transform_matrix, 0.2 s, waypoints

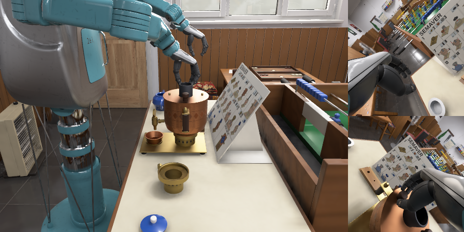R 474 -17 236, -1 -1 -100, 95 32 -1, 24, tips 15 28 124, 24 67 125, 6 67 125. L 534 336 284, 8 0 -100, -100 1 -8, 28, tips 16 -25 124, 24 -68 125, 6 -68 126. Base. Camera 471 -1015 529, -4 92 -40, 100 4 -1
right matrix: -0.316 0.949 -0.007 0.474 0.949 0.316 -0.006 -0.017 -0.004 -0.008 -1.000 0.236; gripper: 0.024; thumb: 0.015 0.028 0.124; index: 0.024 0.067 0.125; middle: 0.006 0.067 0.125
left matrix: -0.014 -0.996 0.083 0.534 -1.000 0.014 -0.001 0.336 0.000 -0.083 -0.997 0.284; gripper: 0.028; thumb: 0.016 -0.025 0.124; index: 0.024 -0.068 0.125; middle: 0.006 -0.068 0.126
base: 0.000 0.000 0.000

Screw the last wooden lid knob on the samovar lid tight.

right matrix: -0.689 0.725 -0.011 0.474 0.725 0.689 -0.002 -0.017 0.006 -0.009 -1.000 0.236; gripper: 0.026; thumb: 0.015 0.026 0.124
left matrix: -0.013 -0.997 0.082 0.534 -1.000 0.013 0.000 0.336 -0.001 -0.082 -0.997 0.284; gripper: 0.027; thumb: 0.016 -0.026 0.125; index: 0.024 -0.068 0.126
